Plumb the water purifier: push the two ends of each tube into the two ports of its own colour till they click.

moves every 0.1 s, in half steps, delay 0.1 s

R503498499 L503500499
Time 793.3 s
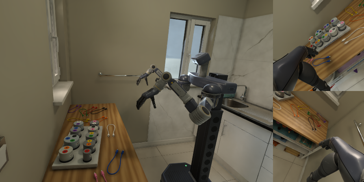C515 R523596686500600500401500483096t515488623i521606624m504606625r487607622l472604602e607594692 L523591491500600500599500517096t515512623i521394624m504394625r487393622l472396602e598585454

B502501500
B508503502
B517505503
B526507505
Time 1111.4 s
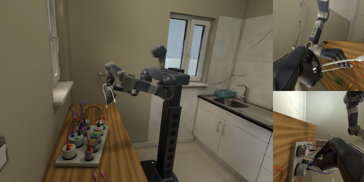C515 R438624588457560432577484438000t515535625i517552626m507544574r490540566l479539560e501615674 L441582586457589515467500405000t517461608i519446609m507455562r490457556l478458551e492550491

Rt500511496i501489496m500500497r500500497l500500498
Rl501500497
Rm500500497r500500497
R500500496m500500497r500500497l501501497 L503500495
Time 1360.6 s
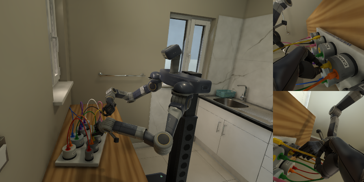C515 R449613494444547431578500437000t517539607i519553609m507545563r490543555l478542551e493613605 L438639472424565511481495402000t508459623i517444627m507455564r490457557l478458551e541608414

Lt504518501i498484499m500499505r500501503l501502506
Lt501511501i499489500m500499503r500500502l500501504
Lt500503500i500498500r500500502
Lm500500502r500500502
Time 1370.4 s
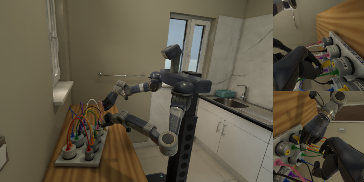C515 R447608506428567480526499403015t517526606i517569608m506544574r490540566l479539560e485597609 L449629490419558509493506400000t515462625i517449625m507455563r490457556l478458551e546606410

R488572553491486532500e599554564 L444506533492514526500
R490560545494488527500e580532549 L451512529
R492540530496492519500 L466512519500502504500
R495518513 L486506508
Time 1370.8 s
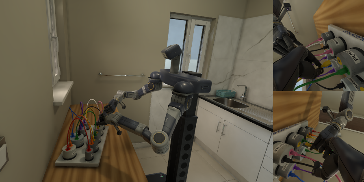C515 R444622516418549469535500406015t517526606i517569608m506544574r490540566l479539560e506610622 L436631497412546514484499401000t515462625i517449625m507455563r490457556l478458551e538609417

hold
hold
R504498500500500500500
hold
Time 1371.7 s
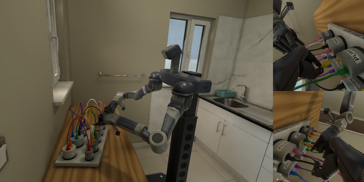C515 R443623517418547468536500407015t517526606i517569608m506544574r490540566l479539560e509611624 L435631497412546514484499401000t515462625i517449625m507455563r490457556l478458551e536610419

L503498499
hold
hold
L503502499498500511500
L504506500500500521500
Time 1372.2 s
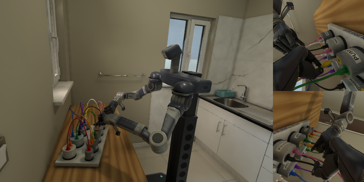C515 R443623517418547468536500407015t517526606i517569608m506544574r490540566l479539560e509611624 L435631497411543514484498401000t515462625i517449625m507455563r490457556l478458551e537611419

L506512501502500529500
L507514500502500533500e544562532
L505514499501500526500e538552531
L504512498500498516500
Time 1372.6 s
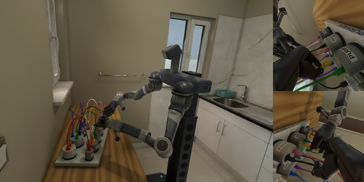C515 R443623517418547468536500407015t517526606i517569608m506544574r490540566l479539560e509611624 L436633497404525514484497401000t515462625i517449625m507455563r490457556l478458551e544621423

hold
L502502501499500502500
hold
hold
hold
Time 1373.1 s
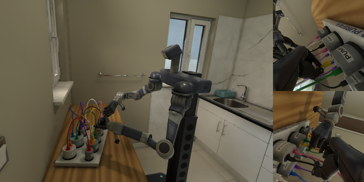C515 R443623517418547468536500407015t517526606i517569608m506544574r490540566l479539560e509611624 L436635497403521514485496401000t515462625i517449625m507455563r490457556l478458551e547625426

hold
L503502499502500501500
L504508500503500502500
L504512500
L503512499
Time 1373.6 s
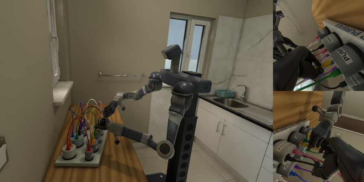C515 R443623517418547468536500407015t517526606i517569608m506544574r490540566l479539560e509611624 L436636497403520514485497401000t515462625i517449625m507455563r490457556l478458551e548627428

L503510499
Lt502485495i503515495
Lt502483494i503517493
Lt503481493i503519492
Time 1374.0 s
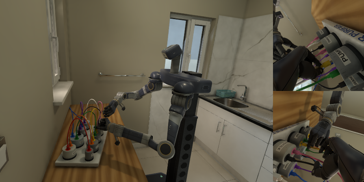C515 R443623517417547468536500407015t517526606i517569608m506544574r490540566l479539560e509611624 L436637497403519514485497401000t515462625i519449626m507455563r490457556l478458551e549628429

Lt502477491i501522490
Lt503474490i503524488
Lt504474490i505525488
L503508499
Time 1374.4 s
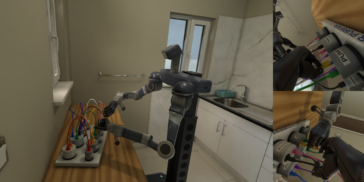C515 R443623517418547468536500407015t517526606i517569608m506544574r490540566l479539560e509611624 L436637497403520514485497401000t514461624i517449626m507455563r490457556l478458551e549628429

L503514499
L502520497
L502522497
L502522497
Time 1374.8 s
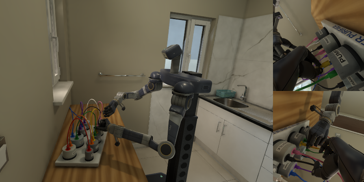C515 R444623517417547468536500407015t517526606i517569608m506544574r490540566l479539560e509611624 L437638496403519514485498401000t513461625i516448626m507455563r490457556l478458551e550630431

hold
hold
L500520500t505475490
L501528498
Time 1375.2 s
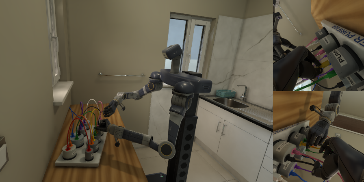C515 R443623517417547468536500407015t517526606i517569608m506544574r490540566l479539560e509611624 L437638496403519514485498401000t512460624i516448626m507455563r490457556l478458551e551630431

L502536497
L501540494
L499542490
L498544483
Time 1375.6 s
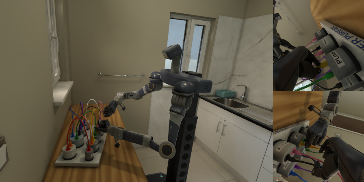C515 R444623517417547468536500407015t517526606i517569608m506544574r490540566l479539560e509611624 L436641496403518514485498401000t507457623i516446626m507455563r490457556l478458551e551632433

L500538479
L500536479
R500500496 Li506530486
L501536482
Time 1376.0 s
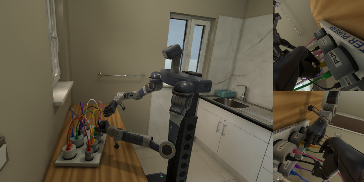C515 R444623517417547468536500407015t517526606i517569608m506544574r490540566l479539560e509611624 L436641496403518515484499401000t506456623i516444627m507455563r490457556l478458551e552632434

hold
hold
L503528488
L503518495e499492490
L503506502e495488485
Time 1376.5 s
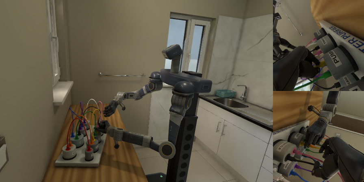C515 R444623517417547468536500407015t517526606i517569608m506544574r490540566l479539560e509611624 L436641495403518515485499401000t506455622i516444627m507455563r490457556l478458551e551632433

L506496506497500498500e493488484
L508492507
hold
hold
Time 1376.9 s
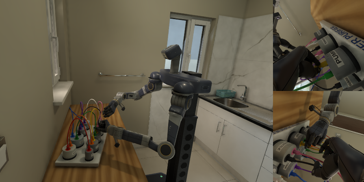C515 R443623516418547468536500407015t517526606i517569608m506544574r490540566l479539560e509611624 L436640496403520514485498401000t507456623i516446626m507455563r490457556l478458551e550630431

L506496501i505528487
L506496501
B495500500
B482500500
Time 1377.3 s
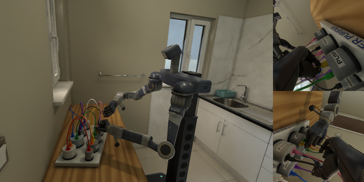C515 R443623517418547468536500407015t517526606i517569608m506544574r490540566l479539560e509611624 L436640497403520514485498401000t508456623i517447626m507455563r490457556l478458551e550630431

B466500500
B454500501
B449500501
Lt508480492i503519491 B450500501
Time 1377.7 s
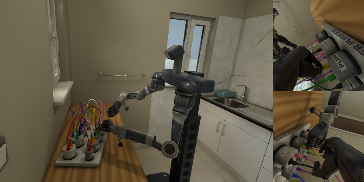C515 R454624520418548468536500407015t517526606i517569608m506544574r490540566l479539560e522611628 L443640497402519511488497401000t508461625i517450625m507455563r490457556l478458551e561629434

Lt507485495i502513494m500501502r500501501l500500501 B459500501
Lt507489497i501509497m500501503r500501502l501501502 B474500500
Lm500501504r500501503l501501503
Lm500501504r500501503l501501503
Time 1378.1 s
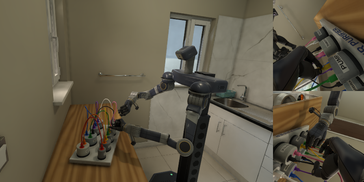C515 R473623525417547468536500407015t517526606i517569608m506544574r490540566l479539560e539611632 L463639503402519512488497401000t509465625i517451625m507456565r490458558l478459552e579629439

Lt506481495r500501503
Lt506478495i502508497
Lt506477494i502510496
Lt506476493i502511495r500500499
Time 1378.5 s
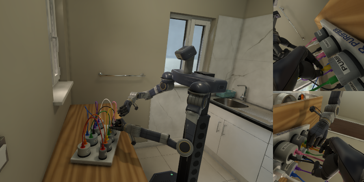C515 R471623524418547468536500407015t517526606i517569608m506544574r490540566l479539560e538611632 L463639503403519513486497401000t510469626i518453624m507457568r490459561l479460555e579629438

Lt506474493i501512495m500499499l500500499
Lt505473492i500513494
Lt506472491i501514493r500499499
Lt507471491i503515493m500500499r500499499l500500499
